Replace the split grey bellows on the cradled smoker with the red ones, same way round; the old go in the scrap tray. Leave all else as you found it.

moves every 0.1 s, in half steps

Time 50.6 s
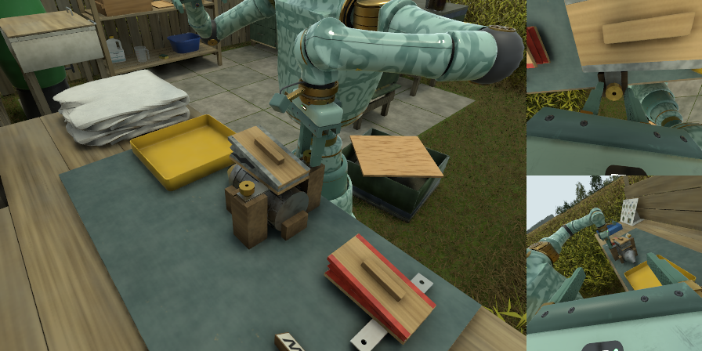C538 R464541493539522410408514464110e452581591 L527594389500600501477499597037e600542393

L501500502500622500500
L501500502500620500500
L500498500498620501500
L500500500498622501500
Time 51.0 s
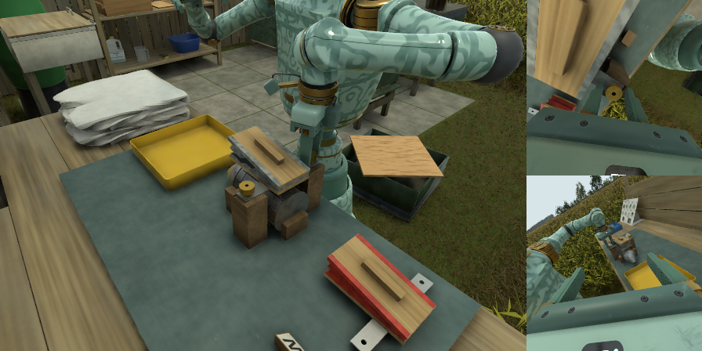C538 R463541493539522410408514464110e452581591 L527594390500600501561499579037e599542393

L500500500498620501500
L500500500498618501500
L501500502498620501500
L501498502498622501500
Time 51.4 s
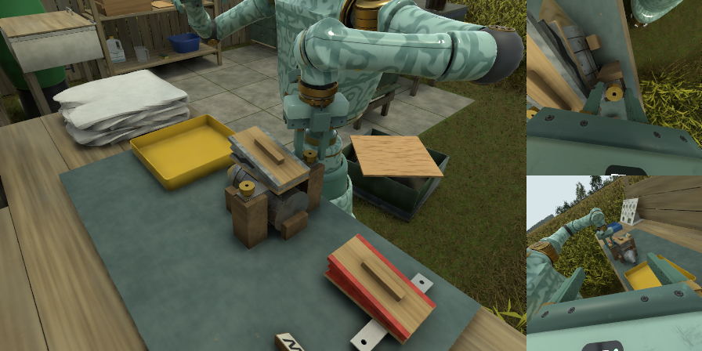C538 R463541493539522410408514464110e452581591 L526594390500600501600500502037e600542393

L500498500500622500500
L500500500500610500479
L500500500498560501500
L503498500500502500500
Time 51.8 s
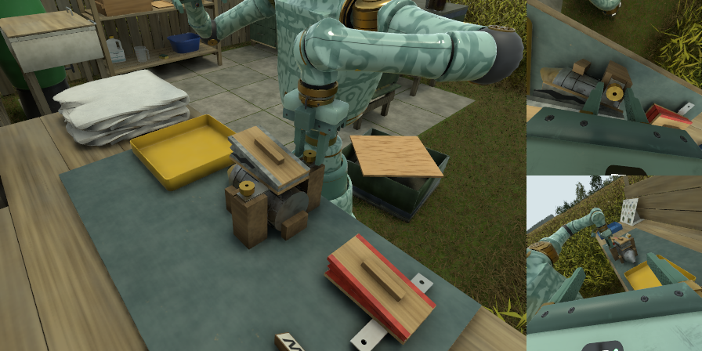C538 R463541493539522410408514464110e452581591 L526594389499600501577501436037e600542393

L503498500500444500500
L500500500502402499500
L500500500502384499500
L500500500502382499500
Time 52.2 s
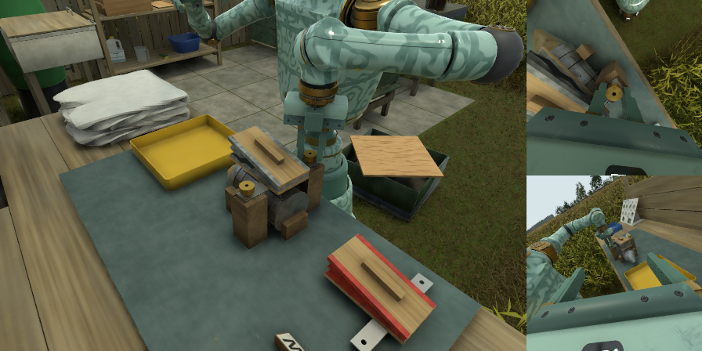C538 R464541493539522410408514464110e452581591 L526594390500600501600500490027e600542393

L500500500502382499500
L501500502502382499500
L501500502502384499500
L500500500502384499500
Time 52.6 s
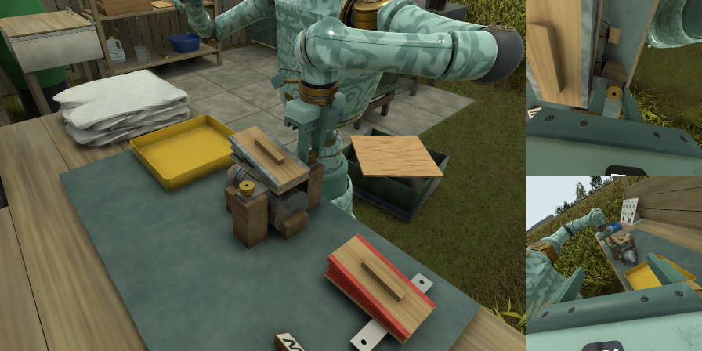C538 R463541493539522410408514464110e452581591 L526594390499600501571500570027e600542393

L501500502502382499500
L501500502502382499500
L501500502503382498500
L501500502504382499500
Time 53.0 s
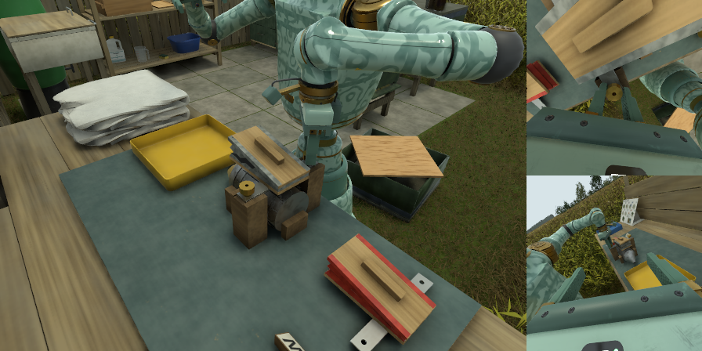C538 R463541493539522410408514464110e452581591 L526594389500600500492500600027e599542393

L501500502503382500500
L501500502502382499500
L501500502503382498500
L501500502503382500500
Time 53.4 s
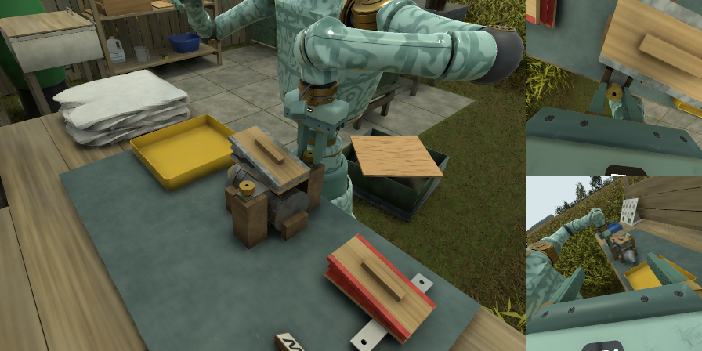C538 R463541493539522410408514464110e452581591 L527594389500600500419500558027e599542393

L501500502503382500500
L500500503503384500500
L500500503503382500500
L500500503502382499500
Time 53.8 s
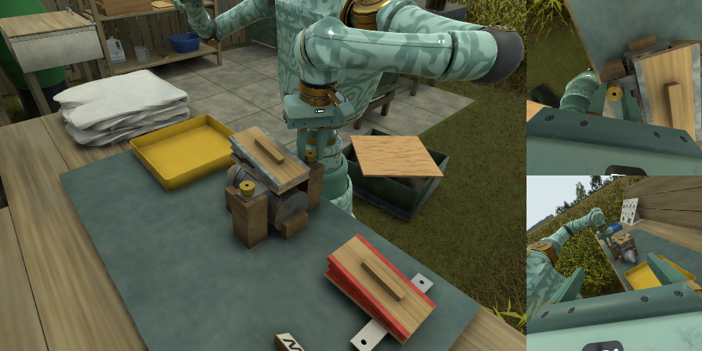C538 R464541493539522410408514464110e452581591 L527594389500600501403500475027e600542393

L498498501502384499500
L500500500502382499500
L500500500503382500500
L500500500503382500500
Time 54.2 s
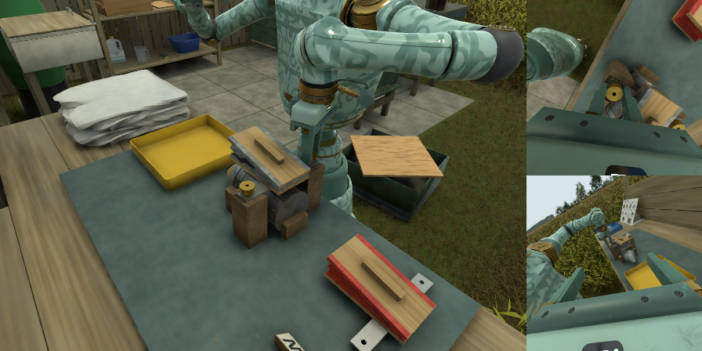C538 R464541494539522410408514464110e452581591 L527594390500600501457500410027e600542393

L500500500502382499500
L500500500502392499500
L500500500502432499500
L500500500503474500500
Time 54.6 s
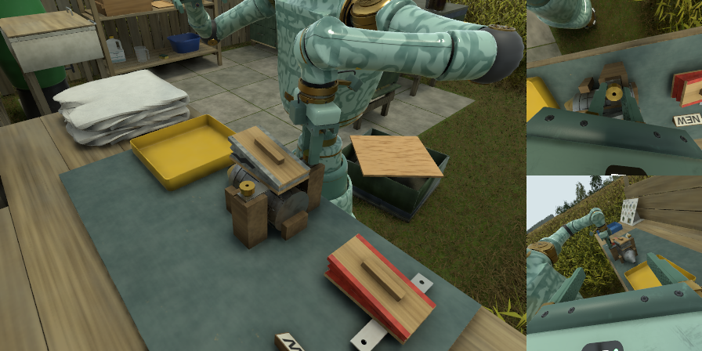C538 R464541494539522410408514464110e452581591 L527594390500600500528500404027e599542393

hold
hold
L500500500500550500510
L500500500500598500500
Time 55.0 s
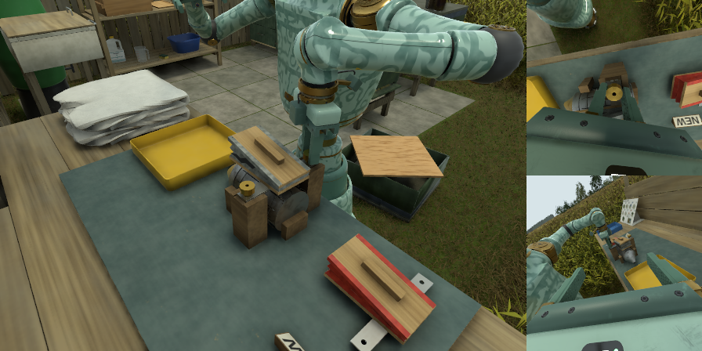C538 R464541493539522410408514464110e452581591 L527594390500600501517501401035e599542393

L500500500500618500500
L500498500500620503500
L500498500500620503500
L501498502498620501500
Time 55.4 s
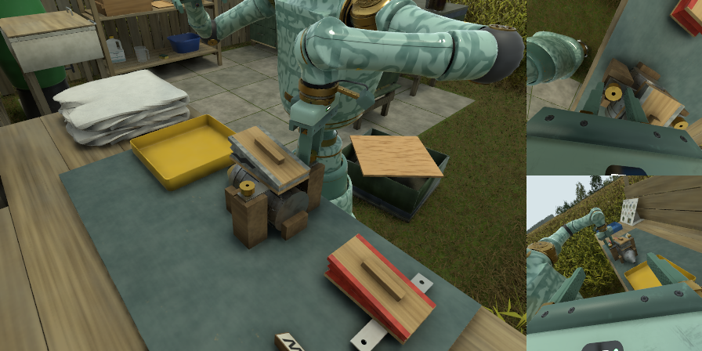C538 R464541493539522410408514464110e452581591 L526593389499600501434500424037e600542393

L501500502497618500500
L500500500498618501500
L500500500498620501500
L501498502498620501500
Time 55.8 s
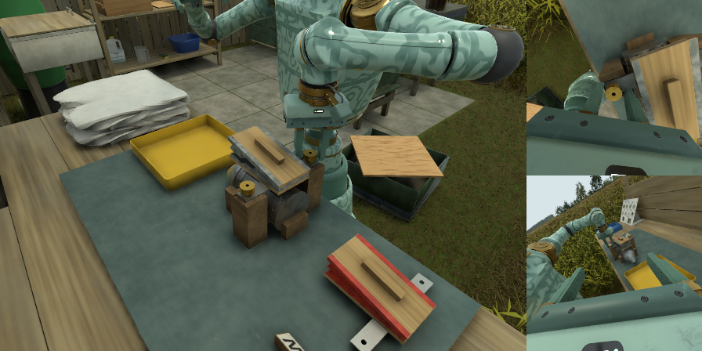C538 R463541493539522410408514464110e452581591 L526594389500600501400499503037e600542393

L501498502498620501500
L500500500498620501500
L500500500498618501500
L500498500498620501500
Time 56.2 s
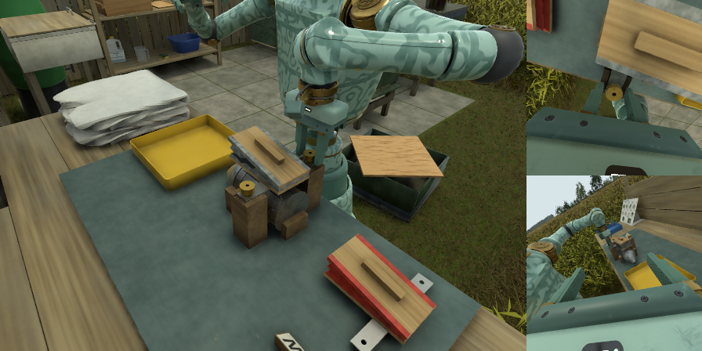C538 R463541493539522410408514464110e452581591 L526594390499600501439499579037e600542393

L501498502498620501500
L501500502498618501500
L500500500498620501500
L500500500498620501500
